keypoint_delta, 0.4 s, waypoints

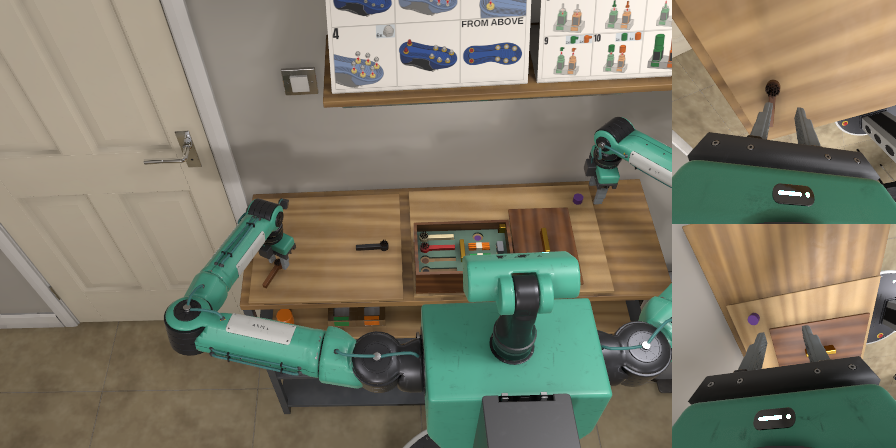R 554 1481 1163, 0 100 0, -3 0 -100, 53. L -296 1560 1044, 1 100 0, 86 0 -52, 34. Base. Camera 1637, -7 80 59, 100 9 0

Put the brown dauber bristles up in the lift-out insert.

R501501500 L476504500502500503498500497 B500500500
